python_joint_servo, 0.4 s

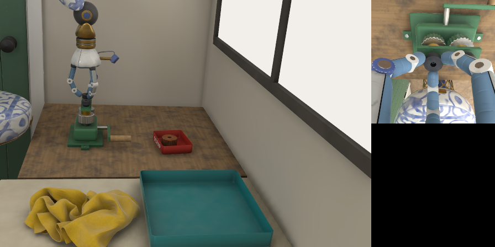R joints -23 10 -14 127 4 42 124, 399 58 145, 1 0 -100, -47 -88 -1, 26, tips 0 -22 147, 19 11 147, -18 10 146. Torso joints 523. Base. Camera 444 -1360 586, 19 92 -35, 98 -17 8
arm.servo_j([-0.394, 0.180, -0.242, 2.219, 0.062, 0.739, 2.172])
arm.gripper.move(0.026)
arm.move_thumb(0.000, -0.022, 0.147)
arm.move_index(0.019, 0.011, 0.147)
arm.move_middle(-0.018, 0.010, 0.146)
torso.move(0.523)
base.move(0.000, 0.000, 0.000)

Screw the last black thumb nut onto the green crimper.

arm.servo_j([-0.278, 0.171, -0.113, 2.215, 0.025, 0.745, 1.222])
arm.gripper.move(0.032)
arm.move_thumb(0.000, -0.024, 0.145)
arm.move_index(0.020, 0.011, 0.146)
arm.move_middle(-0.021, 0.012, 0.146)
